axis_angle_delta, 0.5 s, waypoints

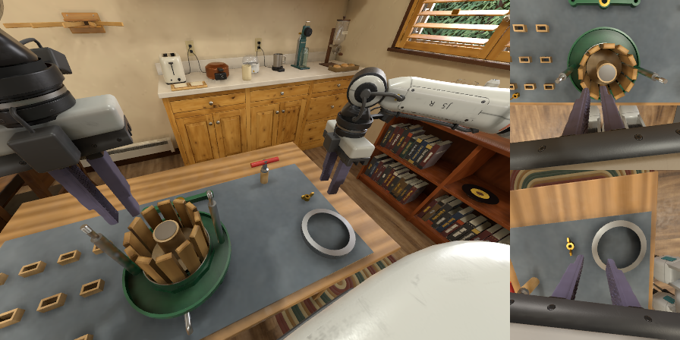R 362 -390 165, 0 0 -100, -93 36 0, 42. L 395 72 290, 0 -1 -100, 5 -100 1, 19. Base. Head -28 41. Camera 145 -39 527, 67 -35 -66, -46 -89 0

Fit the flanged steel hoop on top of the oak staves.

right position: -0.2 -0.6 -8.6
left position: -0.7 12.5 1.0; rotation: 0.05 -0.01 1.00 9.7
base: 0.0 0.0 0.0
